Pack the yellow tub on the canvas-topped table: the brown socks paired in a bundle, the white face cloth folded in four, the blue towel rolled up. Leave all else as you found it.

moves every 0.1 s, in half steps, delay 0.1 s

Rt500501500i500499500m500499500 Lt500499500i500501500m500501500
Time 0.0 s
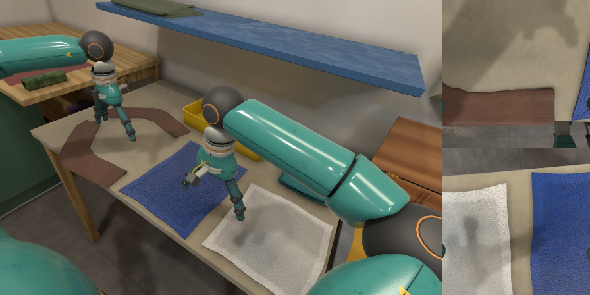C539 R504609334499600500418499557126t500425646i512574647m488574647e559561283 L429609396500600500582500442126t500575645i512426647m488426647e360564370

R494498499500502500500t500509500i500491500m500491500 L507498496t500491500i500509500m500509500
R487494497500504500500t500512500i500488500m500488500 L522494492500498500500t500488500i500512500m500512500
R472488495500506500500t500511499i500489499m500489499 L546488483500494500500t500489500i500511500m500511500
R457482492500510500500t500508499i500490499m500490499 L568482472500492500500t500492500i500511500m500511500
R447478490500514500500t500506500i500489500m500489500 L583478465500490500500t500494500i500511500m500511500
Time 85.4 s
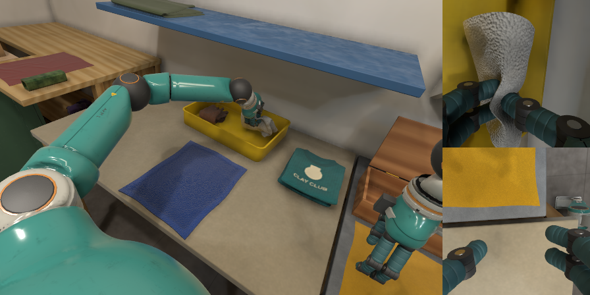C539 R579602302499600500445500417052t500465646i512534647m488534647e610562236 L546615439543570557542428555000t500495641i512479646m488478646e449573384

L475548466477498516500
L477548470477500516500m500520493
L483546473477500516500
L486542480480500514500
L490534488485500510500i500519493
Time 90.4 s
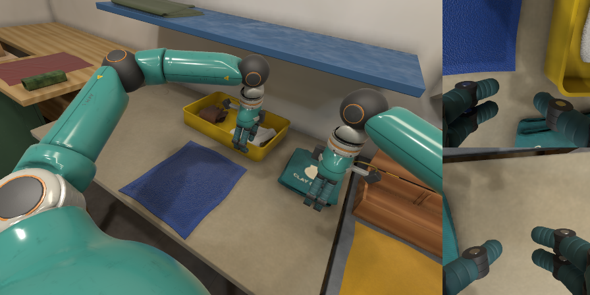C539 R564607342500600499444499417030t500476646i512523646m488523646e600563280 L530607383508599511556486581031t500525645i512476647m488476647e452559379

R479508556 L501504452482500513500
R487504537 L501502470488500507500
R494502518 L501502486
hold
L500500500
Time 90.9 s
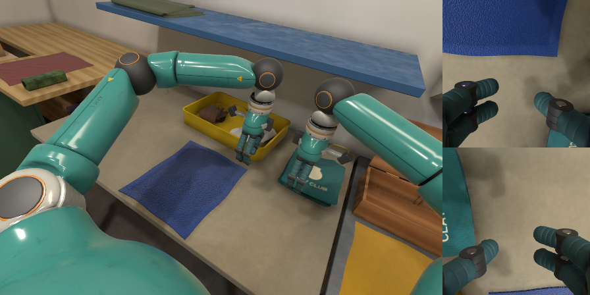C539 R560609353500600499443500418031t500475646i512524646m488524647e595564288 L530607373500600500557500582032t500525645i512476647m488476647e456559378

hold
hold
B500503500
B500507500
B500513500
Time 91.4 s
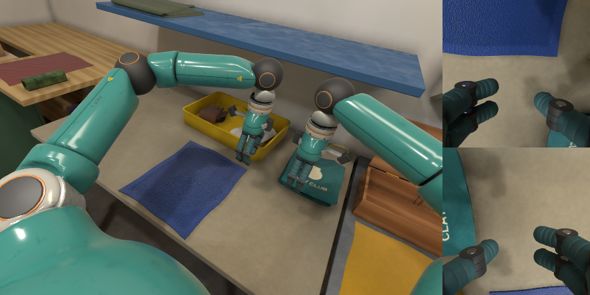C539 R559609353500600500443500418031t500475646i512524646m488524647e594564289 L529607374500600500557500582032t500525645i512476647m488476647e455559379

R497500503 B501518500
B501523500
B501527500
B501530500
B501532500
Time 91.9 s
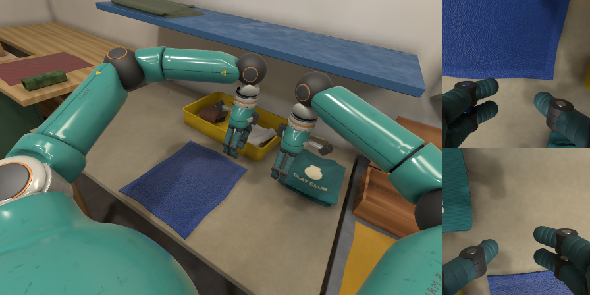C539 R548609361500600500443500418031t500475646i512524646m488524647e583564296 L519607381500600500557500582032t500525645i512476647m488476647e444559387

B500535500
B501536500
B501537501
B501537501
B501536500
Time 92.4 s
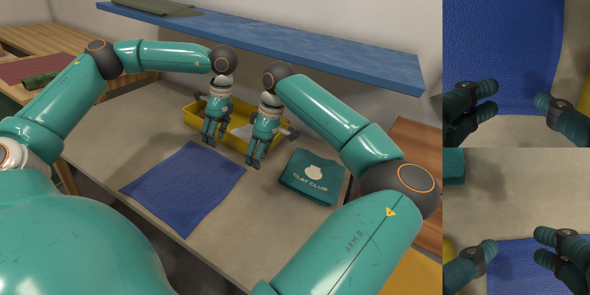C539 R532609372500600500443500418031t500475646i512524646m488524647e567564308 L502607393500600500556500583032t500525645i512476647m488476647e428559398

B501534500
B501531500
B501528500
B500524500
B500520500
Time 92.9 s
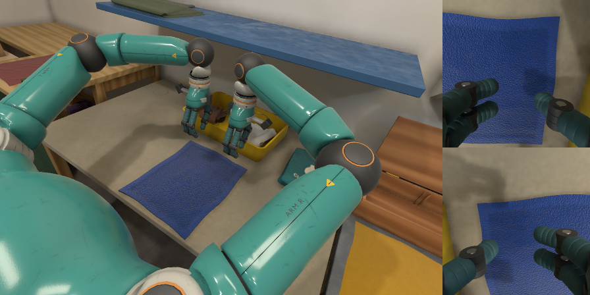C539 R518609382500600500443500418031t500475646i512524646m488524647e554564317 L489607402500600500557500582032t500525645i512476647m488476647e415559407

B500516500
B501511500
B500505500
hold
hold
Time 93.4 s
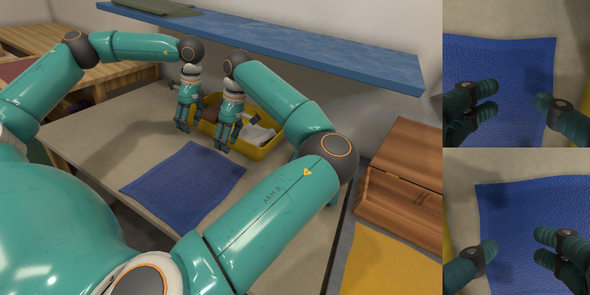C539 R514609384500600500443500418031t500475646i512524646m488524647e550564320 L485607405500600500557500583032t500525645i512476647m488476647e411559410

hold
hold
hold
hold
R500502500 L500502500
R504512505 L504512505
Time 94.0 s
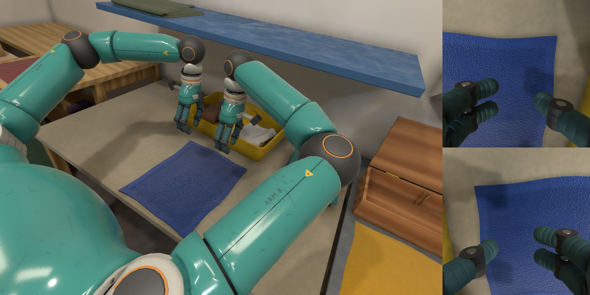C539 R515609384500600500443500418031t500475646i512524646m488524647e550564320 L485607405500600500557500582032t500525645i512476647m488476647e411559410

R509524511 L507526512
R515544521502500499500 L515546521502500499500
R520562527503500497500 L520562527503500497500
R523572530503498497500 L523572530503500497500
R524572532504498499500 L523574533504500499500
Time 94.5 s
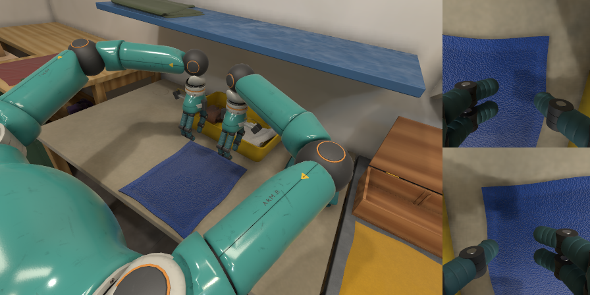C539 R519622390501600501444502417031t500475646i512524646m488524647e550571322 L489620410501600501556498583032t500525645i512476647m488476647e414566411

R520566527e499528508 L519568529
R517556520502500499500 L515556521502500499500
R510540512 L509542514
R505530506502500499500 L504530505502500499500
R501520504 L503518503
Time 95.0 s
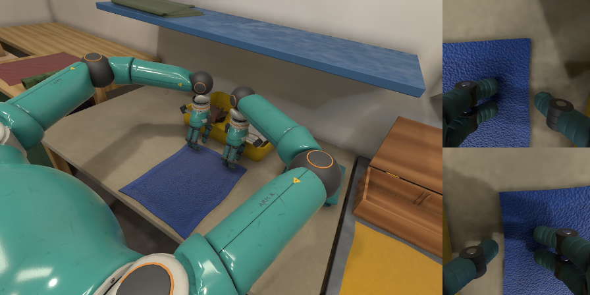C539 R523635395502600503444503417031t500475646i512524646m488524647e550577324 L493634416502600503556497583032t500525645i512476647m488476647e417573412

R501512502 L501512502
R501508502 L501512502
hold
R501508502
Ri500501501m500501501
Lm500501500
R503510503495500504500 L503512503495498504500i500501500
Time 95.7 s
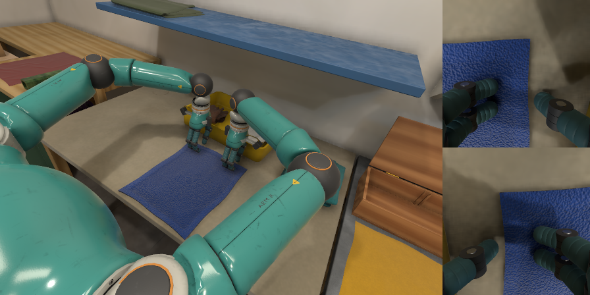C539 R522636395502600503444503417031t500475646i512524646m488523646e550578324 L493634416502600503556497582032t500525645i512476646m488476647e417574412

R503510503490500506500 L501514504490498506500
R501510502491500505500m500501501 L503512503491500505500
hold
L501510502i500500501
Rm500502501
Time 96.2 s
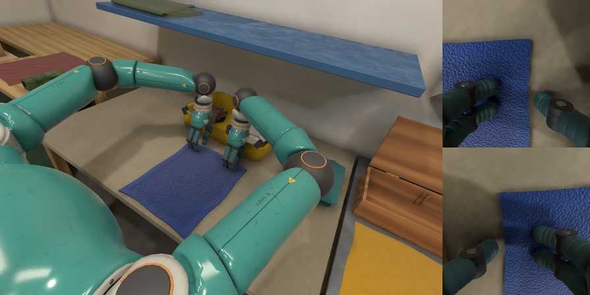C539 R523636395498600498444497417031t500475646i512523646m488523646e548579326 L493635416498600497556503583032t500525645i512476646m488476646e420575411

Rt500505500i500497501m500497501 Lt500496500i500503501m500504500
Rt500506499i500496500m500496500 Lt500495500i500504500
Rt500506500i500495500m500495500 Lt500495500i500505500m500505500
Rt500505500i500494500m500495500 Lt500495500
Rt500505500m500495500 Lt500495500i500501500m500505500
Rt500505500i500494500m500495500 Lt500495500i500499500
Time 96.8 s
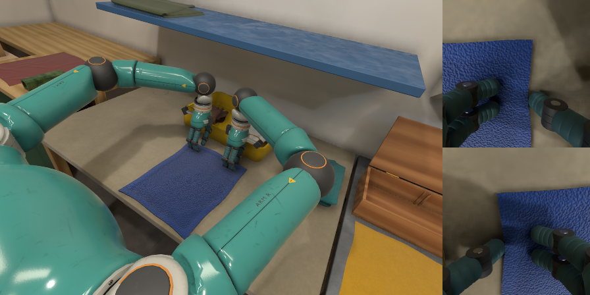C539 R522636395498600497444497417021t500482646i512521647m488521647e548579326 L493635415498600497556504583024t500519645i512478646m488478647e420575411

Rt500505500i500499500m500499500 Lt500495500m500501500
R504510505t500505500 Lt500495500
Rt500505500i500499499 Lt500495500m500501500
Rt500505500 Lt500495500m500501500
Rt500505500m500499500 Lt500495500i500499501m500501500
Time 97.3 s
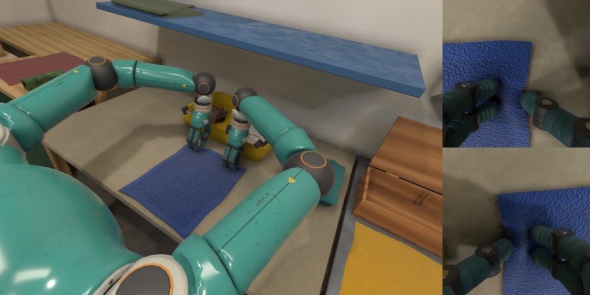C539 R522636395498600497444497417014t500490646i512521647m488521647e548579326 L493635416498600497556504583017t500511646i512477646m488477647e420575411

Rt500505500i500499500 Lt500495500
Rt500505500 Lt500495500m500501500
Rt500505500 Lt500495500
Rt500509495i500491497m500491497 Lt500499500
Rt500518489i500482494m500482494 Lt500491495i500508498m500509498
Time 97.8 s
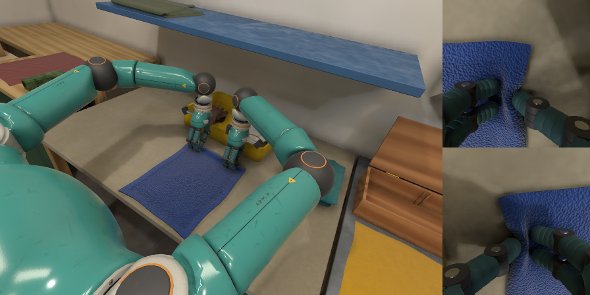C539 R522636395498600497444497417007t500497646i512522647m488522647e548579326 L493635416498600497556504583010t500504646i512476646m488476646e420575411

Rt500523484i500477491m500476491 Lt500482489i500516495m500517495
Rt500519487m500480493 Lt500477484i500522492m500523492
R503504503 L501506504t500483488i500518494
R501494502502502499500 L500496503504498499500
R499484498503502497500 L497484500506498498500m500517494
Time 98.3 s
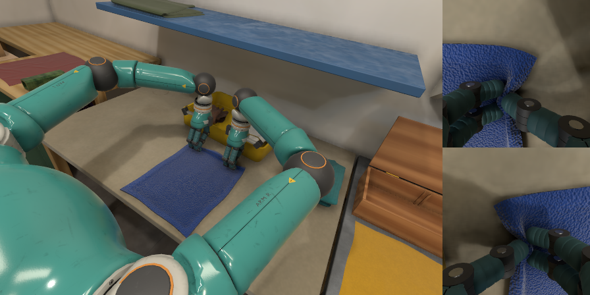C539 R522636395498600498444497417000t500502642i512516645m488516645e548579326 L493635415498600497556503583000t500496641i512482645m488482645e419575411

R493470488509500495500 L492470491510500494500
R486462477514500491500t500519487 L486462477514500491500t500483489i500516494m500517494
R480470467517500489500 L479470465517500489500e460466505
R472488461518500487500e523478465 L474488459518500487500e455472506
R471510459520500486500 L471508459518500487500e457486507
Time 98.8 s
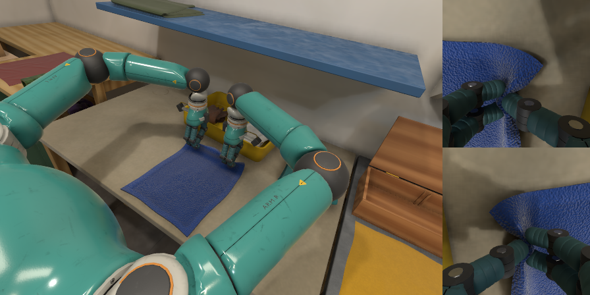C539 R519629390506599509444510418000t500502642i512516645m488515645e553573319 L490628411506599510555489583000t500496641i512483645m488483645e411567412

R474522462518500487500i500482493 L474522459517500489500i500517494e468494506
R481528471512500493500 L480528470514500491500m500517493
R489522481509500495500 L489520481508500494500t500482488
R494512490 L494512490m500518493
R497506497
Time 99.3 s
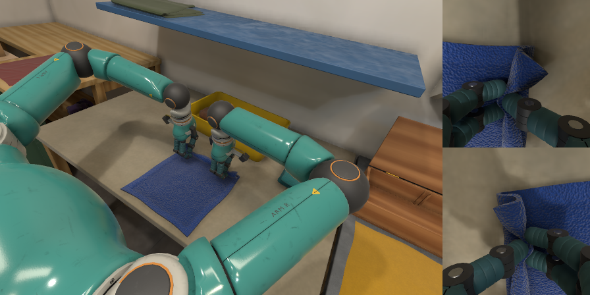C539 R514634382514597522445526420000t500502643i512515645m488515645e556574314 L484633403515597522554474580000t500496642i512483645m488483645e405567414

hold
hold
hold
hold
R497496497t500515489i500485494m500485494 L497496497502500499500t500486490i500514495m500515494
R496492495t500497498i500496498m500496498 L496492495t500504499i500504499m500505498
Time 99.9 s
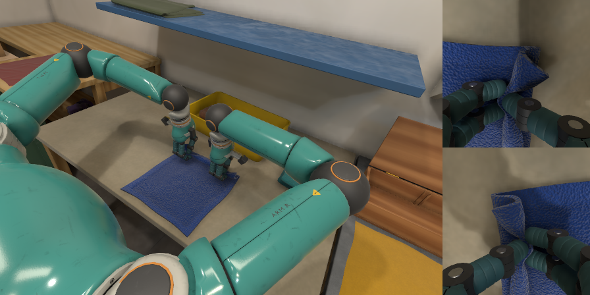C539 R514634382514597521445526420000t500502643i512515645m488515645e556574314 L484633403514597521553474580000t500496642i512483645m488483645e405567414

R497492497t500477502i500509501m500509501 L496492495t500523503i500492501m500492501
R499496498t500475503i500514502m500515502 Lt500528504i500487502m500488502
Rt500472503i500515502m500516502 Lt500530503i500487502m500486502
Rt500485501i500508501m500508501 Lt500516501m500492501
Li500497500m500497500
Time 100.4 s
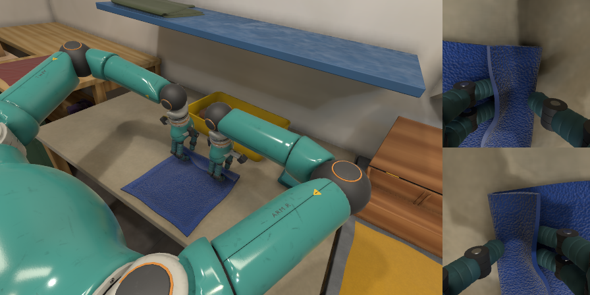C539 R513633382514597521445526420037t500473645i512528647m488528647e556573314 L484632402515596522553473580037t500527645i512472647m488472647e405567413

Lt500501500
hold
R499496498 L502498499
R498486494 L498486494
R496476493 L496474493
R499468498 L499468498498500501500
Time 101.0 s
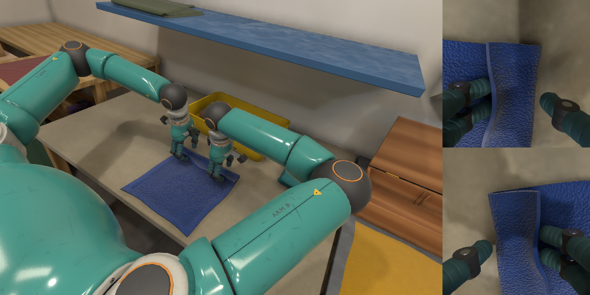C539 R513631381514597521445526420042t500470645i512529647m488529647e556572314 L483630401515596522553473580042t500530645i512471647m488471647e404565413

R504470507494500502500 L505470509495502504500
R511482517486500509500 L511482517486502509500
R514496523480500514500 L514496523479500515500
R515504521476500515500 L515504524476500518500
R513508518474500516500 L512508521476500518500
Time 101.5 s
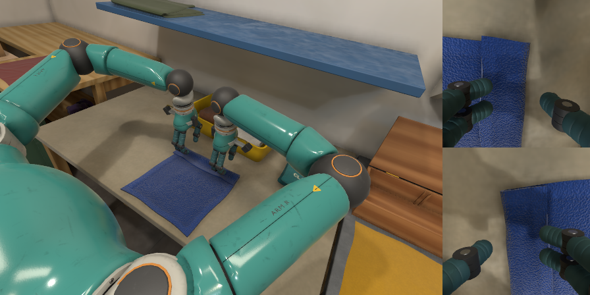C539 R515626384507599511444513418042t500470645i512529647m488529647e554572317 L485625405507599511555487582042t500530645i512471647m488471647e409566412

R509516514479500515500 L510518515479500515500
R506528510485500510500 L506528510483500511500
R504538505491500505500e495514509 L502536506491500505500
R503538500 L500538503
R500528500 L500532500
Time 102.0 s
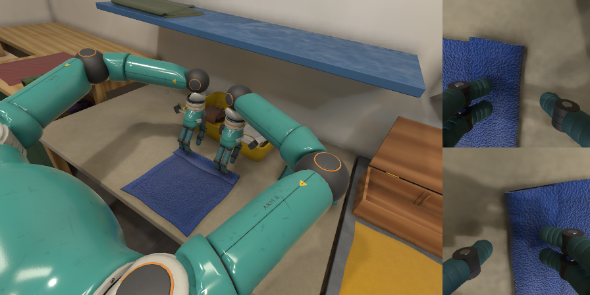C539 R517633386497600495444495417042t500470645i512529647m488529647e551576322 L487632407497600495556506583042t500530645i512471647m488471647e414572412

R500520500 L502518499
L500510500
hold
hold
Rt500501500i500499500m500499500 Lt500498500i500501500m500501500
Rt500505500i500495500m500495500 Lt500495500i500504500m500505500
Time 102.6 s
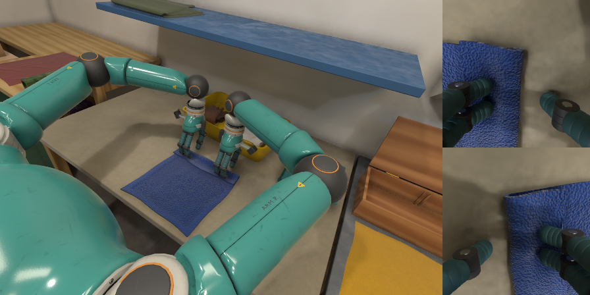C539 R516636386497600496444495417042t500470645i512528646m488529646e552577322 L487635407497600495556506582042t500530645i512471646m488471646e414573413

Lt500495500
Rt500505500 Lt500495500i500504500
Rt500505500i500495500m500495500 Lt500495500i500504500m500505500
Rt500504500i500495500m500495500 Lt500495500i500504500m500505500
Rt500504500i500495500m500495500 Lt500495500i500504500
